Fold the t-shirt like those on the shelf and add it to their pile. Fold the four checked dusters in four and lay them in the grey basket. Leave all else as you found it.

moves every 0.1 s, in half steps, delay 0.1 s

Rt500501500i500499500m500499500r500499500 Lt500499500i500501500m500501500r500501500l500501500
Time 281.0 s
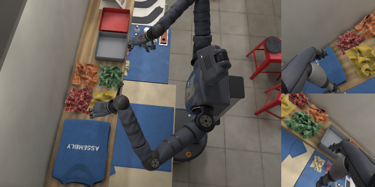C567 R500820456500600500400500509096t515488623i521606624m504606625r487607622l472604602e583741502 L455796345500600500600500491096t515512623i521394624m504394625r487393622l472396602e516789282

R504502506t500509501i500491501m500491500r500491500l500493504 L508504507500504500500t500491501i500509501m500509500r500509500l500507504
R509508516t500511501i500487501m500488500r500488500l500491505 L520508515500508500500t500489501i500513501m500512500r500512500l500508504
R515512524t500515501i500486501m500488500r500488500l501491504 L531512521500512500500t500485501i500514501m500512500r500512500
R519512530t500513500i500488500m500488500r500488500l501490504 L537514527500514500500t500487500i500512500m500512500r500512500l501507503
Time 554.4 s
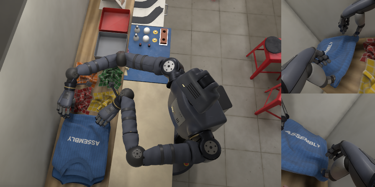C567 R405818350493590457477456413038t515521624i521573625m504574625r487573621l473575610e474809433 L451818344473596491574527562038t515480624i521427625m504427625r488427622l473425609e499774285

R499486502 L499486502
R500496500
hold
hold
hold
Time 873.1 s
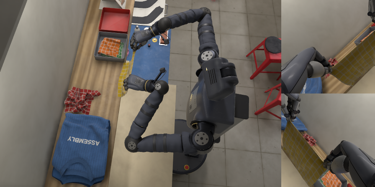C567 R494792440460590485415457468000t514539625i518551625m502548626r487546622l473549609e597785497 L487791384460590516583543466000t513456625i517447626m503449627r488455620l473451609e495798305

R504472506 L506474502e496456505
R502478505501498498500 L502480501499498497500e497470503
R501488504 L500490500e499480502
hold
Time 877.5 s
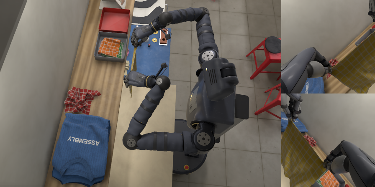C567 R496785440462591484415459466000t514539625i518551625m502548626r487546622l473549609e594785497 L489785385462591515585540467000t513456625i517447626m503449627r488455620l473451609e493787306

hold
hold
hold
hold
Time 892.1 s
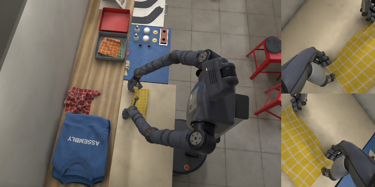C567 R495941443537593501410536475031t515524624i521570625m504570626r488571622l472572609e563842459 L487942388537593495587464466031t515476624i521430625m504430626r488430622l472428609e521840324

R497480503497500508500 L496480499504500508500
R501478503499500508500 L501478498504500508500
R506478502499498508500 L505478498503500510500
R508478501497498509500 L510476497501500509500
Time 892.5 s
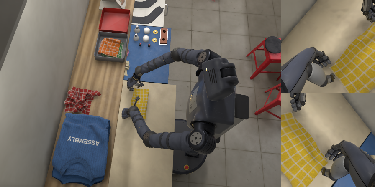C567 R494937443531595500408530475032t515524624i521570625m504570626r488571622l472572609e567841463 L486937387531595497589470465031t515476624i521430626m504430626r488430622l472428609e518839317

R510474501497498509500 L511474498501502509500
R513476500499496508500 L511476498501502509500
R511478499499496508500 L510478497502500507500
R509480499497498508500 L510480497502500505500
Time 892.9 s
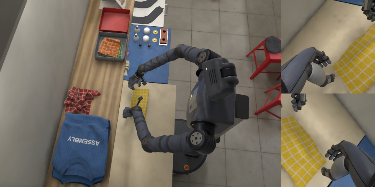C567 R496932444524597499407523472032t515524624i521570625m504570626r488571622l472572609e573839469 L488932387524597498590477464031t515476624i521430626m504430626r488430622l472428609e517839311

R509486499498498506500 L507486498502500505500e493494485
R504492499 L504492499e493494496
Le498498499
hold
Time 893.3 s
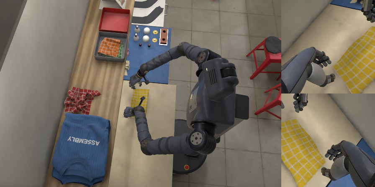C567 R498929443520598499406519471032t515524624i521570625m504570626r488571622l472572609e577838472 L489929387520598500591481464031t515476624i521430626m504430626r488430622l472428609e516838307

hold
R503498492500506500500t500496500i500504500m500504500r500504500l500505500 L500500500500504500500t500504500i500496500m500497500r500496500l500496500
R505498487497512501500t500488500i500512500m500513500r500512500l501511500 L500498500501508503500t500512500i500488500m500488500r500488500l501490500
R506500483497514501500t500480500i500520500m500519500r500516501l501517500 L498498499503512503500t500520500i500480500m500482500r500485501l501484500
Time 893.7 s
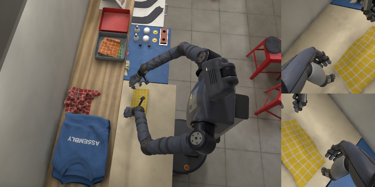C567 R498928443520598498406519472033t515523624i521571625m504571626r488571622l472573609e577838471 L489929387520598500591481463033t515477624i521430626m504429626r488429622l472427609e516838307

R506498481497516501500t500476500i500523500m500523500r500521500l500519498e511506499 L499498497504514501500t500524500i500476500m501479500r500479500l500481498
R508496477497518503500r500517500l500513497 L497498497502514501500m500483500r500483499
R508498477495520502500r500511499l500507497 L496498499504516501500m500490499l500493498
R508498475495522502500l500504498 L496496499504516501500l500496498
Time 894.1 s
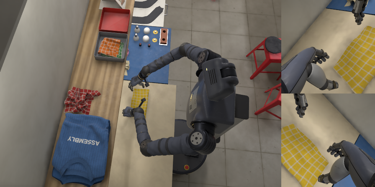C567 R499928439518598494403517484081t515499625i521595626m503595626r487593622l472594607e580839471 L489928386519598500587483454080t515501625i521405626m504407626r488407622l473407608e514837305

R509498474497522503500 L497496497504516501500r500498500l500496499
R510498470497522503500 L496498499506518502500
R510498470496524505500 L496498499506520502500
R510498472496526505500 L497498497504520501500
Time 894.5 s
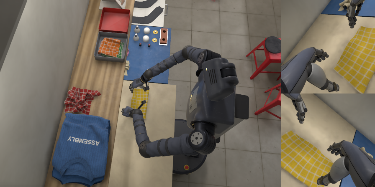C567 R501928432514598488401514500086t515496624i521597626m503597626r487598622l473596607e585844468 L488928386518598501580486442087t515504624i521402626m504403625r487402621l472402606e513836303

R510498470496524505500 L497496497504520501500
R511498468496524505500 L497498497506520500500
R511498468496526505500 L496498499506520500500
R509496467496526505500 L498496499504520499500
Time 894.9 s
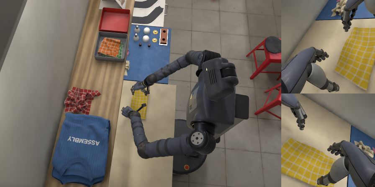C567 R503927426507598483402511518086t515496624i521597626m503597626r487598622l473596607e592850461 L487927386517599502570489430087t515504624i521402626m504403625r487402621l473403606e511833302

R509496467496526505500 L498496499504522499500e480472510
R511498468498526506500 L499496497506522500500
R509498467498526506500 L501498498506520500500
R509498467498526506500 L503498499504520499500
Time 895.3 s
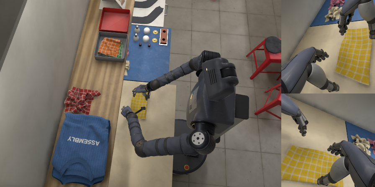C567 R504926418499598479408507538086t515496624i521597626m503597626r487598622l473596607e599855451 L486927385517598503558492419087t515504624i521402626m504403625r487402621l473404606e507827303

R509498467498526506500 L501496498505520498500e475456536
R508498471498524506500 L496496499504518499500e490482516
R507498473498520506500 L496498499504516501500e513526479
R507498475500518506500 L503500497503516499500
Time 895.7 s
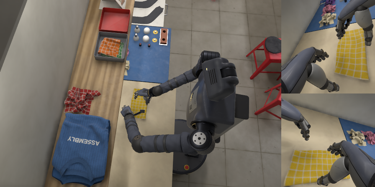C567 R506926411491597478417504555086t515496624i521597626m503597626r487598622l473596607e604860439 L486926385518598504545495411087t515504624i521402626m504403625r487402621l473404606e503821308

R508498469500522506500 L499496496505520498500
R510496463500528506500e511510444 L499496497505524498500
R509498461500532506500e502508452 L501498496505526498500
R508498458500530506500e495506458 L502496501507526498500
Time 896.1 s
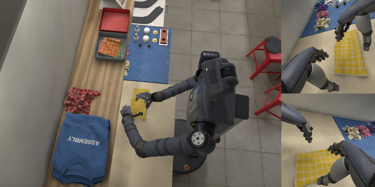C567 R507925405483596480427501569086t515496624i521597626m503597626r487598622l473596607e607862428 L486926385520598504532497405087t515504624i521402626m504403625r487402621l473404606e509830302

R507498462500528506500e491504465 L502498501507524498500
R503496465502524507500e486504474 L500498500505522498500
R502498469502522507500e482504479 L500498500504520499500
R498500474501520504500e480504478 L503498499503516499500
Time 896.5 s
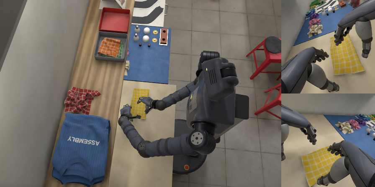C567 R508924397474595486444497583086t515496624i521597626m503597626r487598622l473596607e605863420 L487925385523597505514501401087t515504624i521402626m504403625r487402621l473404606e512834304

R495498477501516503500e483502475 L506498502503514499500
R497498478501514503500e488500468 L506498502503514499500
R497498478501514504500e490500467 L508498501503512497500
R496498480501514504500 L511498499503510499500
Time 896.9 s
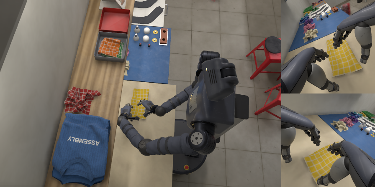C567 R508924391469595490456495590086t515496624i521597626m503597626r487598622l473596607e602864414 L487924385524597504502504400087t515504624i521402626m504403625r487402621l473404606e513835307

R497500484501510503500 L508498501501510498500
R496500486500508500500e485500489 L506498500501508498500
R497498490500506500500e486500497
L502502501500502500500
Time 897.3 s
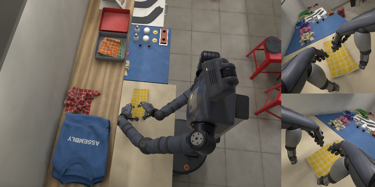C567 R507924387466594493464493593086t515496624i521597626m503597626r487598622l473596607e599864409 L489924385526596504495505400087t515504624i521402626m504403625r487402621l473404606e513835308

hold
hold
hold
R500504500 L501504498
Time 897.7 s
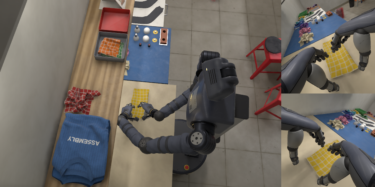C567 R506924387466594494465493593086t515496624i521597626m503597626r487598622l473596607e598864409 L490924385526596503494505400087t515504624i521402626m504403625r487402621l473404606e513836309

R500516500e499516502 L500516500e499516497
R500532500e501536503 L500532500e497532497
R499542502e502544501 L500542500e499542497
R500542500e500542500 L498542499e500542500
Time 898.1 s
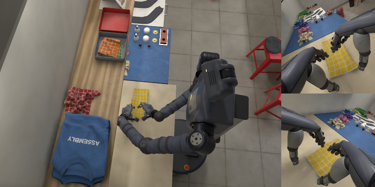C567 R507928387466594494465493593086t515496624i521597626m503597626r487598622l473596607e598868409 L490928385526596503494505400087t515504624i521402626m504403625r487402621l473404606e513839309

R501534498e500536500 L500534500e499536497
R500518500e502522501 L500518500e499522497
hold
hold
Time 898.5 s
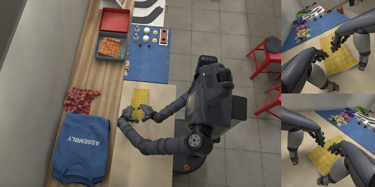C567 R506935387466594494465493593086t515496624i521597626m503597626r487598622l473596607e598875409 L490935385526596503494505400087t515504624i521402626m504403625r487402621l473404606e513847308

hold
R500502500
hold
B501500494
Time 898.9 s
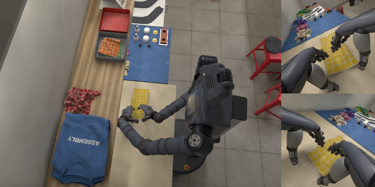C567 R507935387466594494465493593086t515496624i521597626m503597626r487598622l473596607e598875409 L490935385526596503494505400087t515504624i521402626m504403625r487402621l473404606e513847309

B503500480
L501500503 B506500462
R501500504 B509500448
B510499441
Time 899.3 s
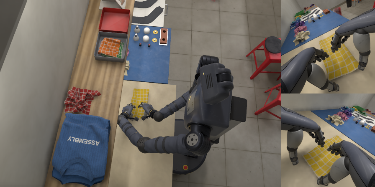C567 R507935393466594496470493595086t515496624i521597626m503597626r487598622l473596607e600875410 L490935391526596502488506401087t515504624i521402626m504403625r487402621l473404606e509847314

L499502504 B510499441
B508500450
B506500464
R501500496 L501498496 B503500482
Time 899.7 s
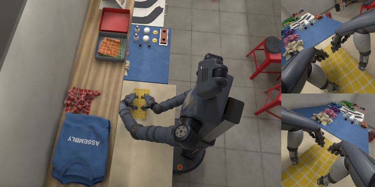C567 R511935411466594502487493599086t515496624i521597626m503597626r487598622l473596607e606875411 L494936412526596497471505404087t515504624i521402626m504403625r487402621l473404606e500847332

L499498496
hold
R499498497
L500500500
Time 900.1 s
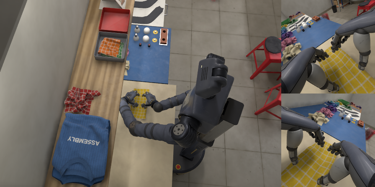C567 R512935413466594503490493599086t515496624i521597626m503597626r487598622l473596607e607875411 L495935415526596496468505405087t515504624i521402626m504403625r487402621l473404606e498847336

hold
hold
hold
R500506500 L500506500
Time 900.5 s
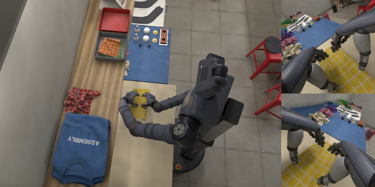C567 R512935413466594503490493599086t515496624i521597626m503597626r487598622l473596607e606875410 L495935415526596497468505405087t515504624i521402626m504403625r487402621l473404606e498847335

R500514500 L500514500
R500520500 L502520501
R502522501 L501522503
R502524501 L501522503
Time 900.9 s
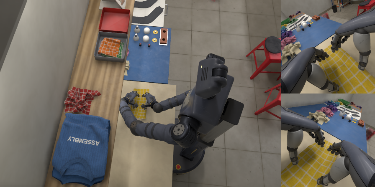C567 R512938413466594503490493599086t515496624i521597626m503597626r487598622l473596607e606875410 L495938415526596497468505405087t515504624i521402626m504403625r487402621l473404606e500848338

R500524500 L502524501
R500520500499502502500e489500507 L500522500
R500516500e489500513 L500516500
R502514501e491500514 L502514501
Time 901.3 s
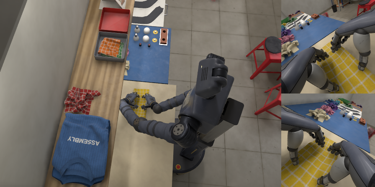C567 R512943413465594503491493599086t515496624i521597626m503597626r487598622l473596607e604875411 L495943415526596497468505405087t515504624i521402626m504403625r487402621l473404606e505850344

R500512500e492500512 L502512501
R500510500 L500508500
R500506500t500501500r500497500l499500500 L501506498t500497500i500502500m500502500r500502500l499500500
R501506498t500509502i500496501m501498500r500494500l500498501 L499506496t500491501i500503500r500506500l499503501
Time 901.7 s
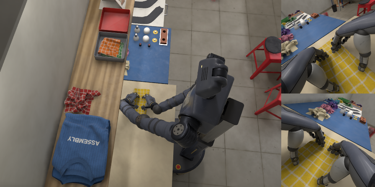C567 R512945413465594503491493599086t515496624i521597626m503597626r488598622l473596607e602875413 L495945416526596496468505405088t516505624i521402626m504403625r487402621l473404606e508850348

R501506496t500518502i500492501m501496500 L498506495t500482502i500508501m500505500
R502506494t500525501i500488501m500494500 L498506493t500474501i500511501m500507500r500506500l500502501
R501506496503500499500t500521500 L500506494i500510501m500507500
R501506498t499516499i500493500m500495500r499497500l500498501 L500508494t499480499i500507500m500506500r500504500l499500500
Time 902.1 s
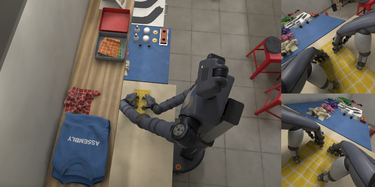C567 R512945412465593503491494599070t517507626i521590627m504594626r488593621l473594608e602875413 L495945415526596496468504405073t517496626i521410626m504407625r488407621l473409609e508850348

R500506500t499512497i500493499m500494499r499494500l500495502 L500508494503500499500t498485498i500507499m500507500r500506500l500504501
R501506498t499510497i500491498m500490499r500487500l500489502 L500508494t498491498i500507499m500508500r500511500l500509501
R501506496i500492498m500490499r500486500l499490501 L500506494t498496499i500506499m500508500r500511500
R502504494t499497500i500498500m500495500r499490501l499496500 L499506491t498504500i500501500m500503500r499506501l500502500
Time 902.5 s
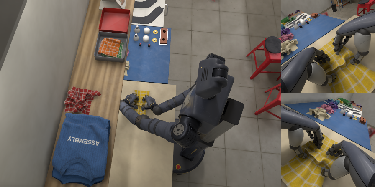C567 R512945412465594504491492599043t517525624i521579626m504586625r488590621l473588609e602875412 L495945414526596497468505405043t518476624i521420626m504415625r488413621l473413609e508850347

R502504494500500500500t499490501i500503500r499495500l500500499 L497506490t498509501i500498500m500501500r499503500l500501500
R503506492t499482502i500509501m500505501r499502500l501503500 L495506490500500500500t498516501i500493500m500495500r499497500l500497500
R503506492t499489501i500504500m500500501r499498500l501500500e494500506 L495506490t498512500i500498499m500500501r499501500l500501500
R503506492501500498500t499488500i500504500m500502500r498500500l500502500e494500506 L497506490500500500500t498514500i500497500m500498500r499499500l500498500
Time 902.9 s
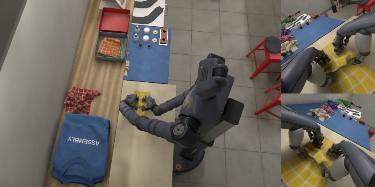C567 R512945411465593505491491599046t516520624i521580625m504581625r489584621l473584609e601875411 L495945414526596498468507406045t517479624i521420626m504418625r488417621l473416610e507851345

R501506496t497493500i500499500m500498500r499497500l500499500 L497508490i500501500m500502500r499502500l500501500
R502506494t497493500r499497500 L496508488t497509500
R503506492t497499500i500497500m500497500r500495500l500497500 L496508488502498501500t498503501i500503500m500503500r500503500l500503500
R503506492502500501500t498507500i500497500m500499500r500494500l500495500 L498508489t498493500i500503500m500502500r501505500l500505500
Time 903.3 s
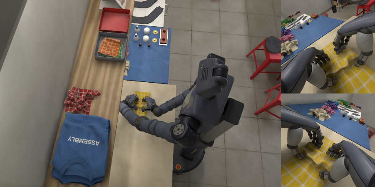C567 R512945410465593505491491599054t517513624i521582625m504582625r488583621l473584609e601875412 L494945413527596498468506406054t517487624i521418626m504418625r487418621l472416610e507851344

R500506494t499516498i500493499m500497499e490500503 L498508489503500499500t499484498i500507499m500503499
R500506494503500499500t500523496i500489499m500495499r500495500l500496500e490500505 L497508490t500477496i500510499m500505499r500504500l500504500
R501506498t500521496i500489499m500493499r500495500l500496500e494500500 L500508494t500479496i500510499m500507499r500504500l500503500
R501504496i500491499m500493499r500493500l500495500e494500500 L500504494t500486497i500509499m500508499r500506500l500505500
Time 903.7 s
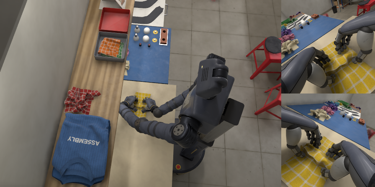C567 R512945408465593507491489599036t516526623i521575625m504578625r488579621l473579609e600875413 L494945411527596499468508406036t517474623i521425625m504421625r488422621l472421610e506851343

R502504494500500500500t500504500m500494500r500491500l500493500e492500504 L499504491501500498500t500495499m500507499r500507500l500506500
R501504492502500501500t499498501i500498500m500496500r499491500l500493500e493500502 L497504490t499502502m500505500r500507500l500507500
Rt499495502m500497500r499492500l500494500 L496504492500500500500t499505503i500500501r500507500l500506500
R501506496t499494502i500501501m500498500r499493500l500496500 Lt499506503
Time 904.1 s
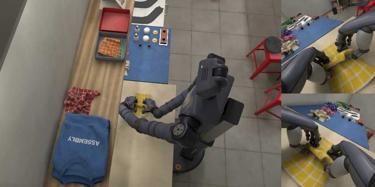C567 R512945408465593508491488599016t516537621i521566624m504571624r488572621l473572609e598875413 L494945410527596500468509406016t517462620i521433624m504429624r488428621l472428610e506852342

Rt499495502i500502501 L498504495500498500500t499505502m500501501r499505500l500503500
R503506497t500496502r499500500l500498500 Lm500501501r499505500l500503500
Rt500497501m500500501r499500500l500498500 Lt499504501
Rm500499501 Lm500501500r500504500l500502500
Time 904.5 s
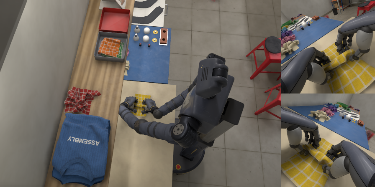C567 R512945408464593509490487599022t515531623i521568625m504569624r488569622l472568609e598875413 L494945410527596501468510406020t516466623i521433625m504431625r488433621l472432610e506852340

Rr500501500l500498500 Ll500502500
hold
R503506499500500500500t500499500l500499500 L498506495498498499500t499504501l500500499
R503506499500494500500t500497500i500501500m500501500l500503500 L496506494498492499500t499506501i500498500m500499500r500498500l500497500
R501504496500490500500t499496501i500500501r499499501l500505500 L494506492500488500500t499507501i500499500m500500501r500497500l500495500
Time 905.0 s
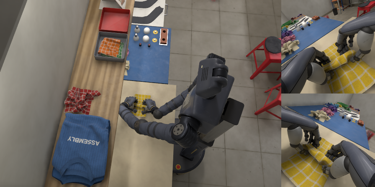C567 R512945407464593509490487599023t516530624i521568625m504568625r488570621l472565609e598875413 L494945410528596501468510406020t516467623i521433625m504432625r488435621l472435609e506852340

R501504496500490500500i500500501l500505500 L494506492500488500500r500496500l500495500
R501506498501488498500t500501500i500499500m500499500r500493500l500498500 L496506492500488500500t499501501r499502500l500502500
R501506496499488497500t500510498i500494498m500496499r500492500l500495500 L496506492500488500500t500494499i500504499m500502499
R501506496498488499500t501517495i500490497m500493498 L496506492500488500500t501486496i500508498m500504498
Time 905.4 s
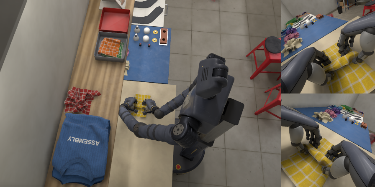C567 R512945407464593507482486597026t516528624i521568626m504569625r488570622l472569609e600875415 L493945410528596504476511403023t516469623i521431625m504431626r488432622l472430609e504853334

R501506496500488500500t501519494i500490497m500493498r500497499 L498506495500488500500t501483494i499510498m500506498r500502500
R501506496500490500500t501514495i500492498r500497499l500498500 L496506494500490500500t501486495i499508498r500502500l500501500
R501506496m500497500l500498500 L496506492m500503499r500503500l500502500
R501504496t500506498i499495499m500498500r500499500l500498500 L494506492i500505499m500503500r500504500
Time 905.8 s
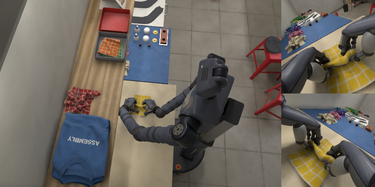C567 R512945406464593505474485596002t517544620i521560623m504561623r488565621l472564609e601875417 L493945409527596507484512402003t517455619i520439624m505436624r487435621l472434609e504854330

R500504494t500507498i499494499m500497500l500498500 Lt500494499i500506499l500502500
R499504496500500500500i499493498r500499500l500498500 L494506494t500494498
Rt500508497i500492498m500497499l500497500 L494506494498498499500t500493498i500507498m500503499r500503500l500502500
Rt500509497m500496499 Lt500492497i500508498m500504499r500504500l500503500
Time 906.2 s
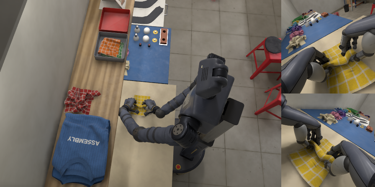C567 R512945406463593505474485595001t517544620i521560624m504560624r488565621l472562609e601875417 L493945409527596507484512402001t517455620i521439624m505437624r488438621l472437609e504854329

hold
Ri499491497l500499500
Rt500510496m500495499l500498500 L496506494t500491496i500508497m500504499
Lr500503500l500501500
Li500509497
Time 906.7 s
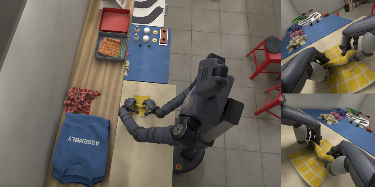C567 R512945406463593505474485595000t516545621i520560624m504559625r488565621l472558609e601875417 L493945409527596507485512402000t517455620i521440624m505439624r488440621l472440609e504854329

Ri500490497
hold
Li499509497
Rt501511495m501495498
R503504499498500499500l500499500 L498504495
R503500499496500499500 L498500495502500501500m500504499
R505496498496500499500 L498494495t500490496
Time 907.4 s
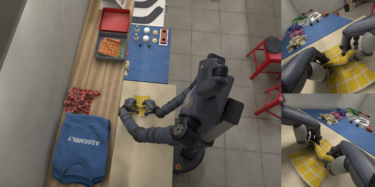C567 R512945406463593504474485595000t517544621i521559625m504559625r488564621l472557609e601875417 L493945408527596508485512402000t517455620i521440625m505439624r488441622l472440609e504854328

R505490498r499499500 L499488497
R504484499 L501484498e484488486
R508480501r500499500 L504478501500498500500r500501500l500501500
R511474504499500497500r500499500 L506472500i499510497
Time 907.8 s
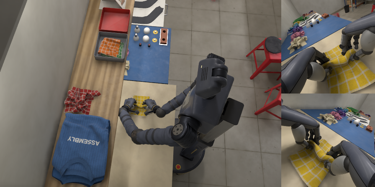C567 R513942405464593503474487596000t517544621i521560625m504558625r487563621l472557609e603875418 L493942408527596508485513402000t517454621i521439625m505440625r488443621l472440609e502853325

R513468505499498497500 L509466499
R515464505499496497500r500499500 L511462499498498499500t500490496m500504498
R516460508499496496500r500499500e519498524 L515458501
R518458508499496496500 L516456503498498499500
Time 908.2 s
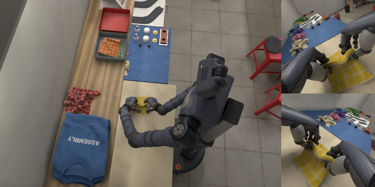C567 R516935406466594501472488595000t517544621i521560625m504558625r488562621l472557609e607875420 L496935408527596508486512402000t517454621i520440625m504440624r488443621l472441609e497849319

R518458510499494496500i499489496r500499500 L516456501497496501500t500489496
R517460512501492496500r500499500 L516458501497494501500e470462483
R517462512501490498500 L515460501500494500500l500501500e472462488
R516466514499488497500r500499500 L515464501500494500500i500511496m500505498r500501500
